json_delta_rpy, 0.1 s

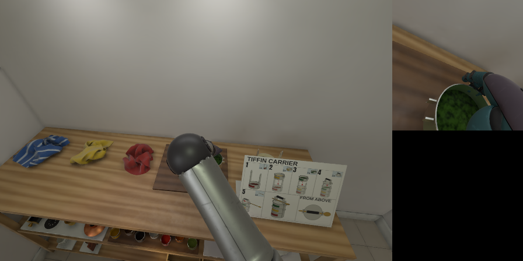R 649 168 112, 1 0 -100, 95 -31 0, 96, tips 0 -6 122, 23 123 115, 3 115 124, -14 114 119, -28 116 94. Base. Camera 27 166 876, 74 9 -67, 12 -99 0

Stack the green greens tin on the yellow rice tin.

{"arm": {"position": {"x": 2.2, "y": -14.9, "z": 18.6}, "grip": 0.99}}
